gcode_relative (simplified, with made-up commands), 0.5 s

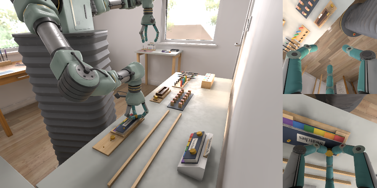R 373 -143 27, 0 0 -100, 59 81 0, 15, tips 0 -17 132, 13 7 131, -14 7 132. L 405 282 354, 0 0 -100, -62 -78 0, 75, tips 0 46 146, 39 -23 146, -39 -23 146. Base. Camera 485 -775 460, -12 90 -43, 99 12 -3

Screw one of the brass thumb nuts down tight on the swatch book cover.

T1 G91 G1 X0.3 Y-0.1 Z1.7 A-0.1 B0.2 C27.4 S22.0
T1 M100 (thumb) 0.0 -6.3 2.1
T1 M100 (index) 6.0 3.4 2.2
T1 M100 (middle) -5.6 5.4 3.1
T2 G91 G1 X0.0 Y0.0 Z0.0 A0.0 B0.0 C0.0 S74.6
